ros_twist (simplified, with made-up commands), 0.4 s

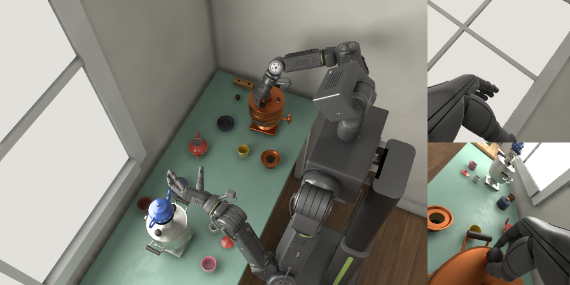R 461 -332 231, -1 1 -100, 44 90 0, 12, tips 11 21 105, 14 54 105, 5 38 58, -8 35 52, -18 33 46. L 453 277 639, 68 -73 2, -70 -65 -30, 81, tips 13 10 103, 18 -89 104, 3 -90 105, -11 -90 102, -24 -88 86. Base. Camera 15 737 1748, 31 -44 -84, -89 -45 -9

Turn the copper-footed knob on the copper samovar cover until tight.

right_twist: {linear: {x: 0.000, y: 0.000, z: 0.000}, angular: {x: 0.00, y: 0.00, z: 0.00}}
right_gripper: {position: 0.020}
right_thumb: {thumb_x: -0.019, thumb_y: -0.055, thumb_z: 0.013}
right_index: {index_x: -0.002, index_y: 0.054, index_z: 0.016}
right_middle: {middle_x: 0.000, middle_y: 0.000, middle_z: 0.000}
right_ring: {ring_x: 0.000, ring_y: 0.000, ring_z: 0.000}
right_little: {little_x: 0.000, little_y: 0.000, little_z: 0.000}
left_twist: {linear: {x: 0.000, y: 0.000, z: 0.000}, angular: {x: 0.00, y: 0.00, z: 0.00}}
left_gripper: {position: 0.081}
left_thumb: {thumb_x: 0.000, thumb_y: 0.000, thumb_z: 0.000}
left_index: {index_x: 0.000, index_y: 0.000, index_z: 0.000}
left_middle: {middle_x: 0.000, middle_y: 0.000, middle_z: 0.000}
left_ring: {ring_x: 0.000, ring_y: 0.000, ring_z: 0.000}
left_little: {little_x: 0.000, little_y: 0.000, little_z: 0.000}
cmd_vel: {linear: {x: 0.000, y: 0.000}, angular: {z: 0.000}}
